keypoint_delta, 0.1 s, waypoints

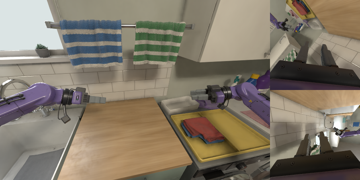R 333 301 464, -91 29 30, -26 17 -95, 29. L -164 281 385, 80 42 42, -59 47 65, 37. Base. Head -10 30. Camera 597, 0 50 87, 100 0 0

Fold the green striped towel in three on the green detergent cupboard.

R495494533483464480487447478 L521500523524444507508445507 B499500500 E498501
